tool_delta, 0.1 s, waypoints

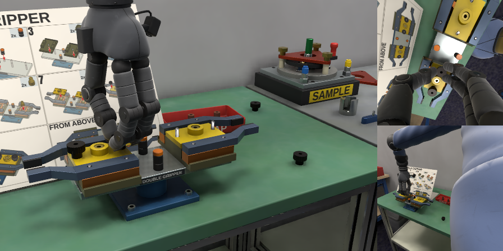R -101 242 574, 0 100 0, 72 0 -70, 11, tips 0 -18 177, 15 16 178, -15 15 177. Camera 362, 0 38 93, 100 0 0

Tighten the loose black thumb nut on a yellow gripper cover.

R500501500500500535489t500525489i500481492m500484493
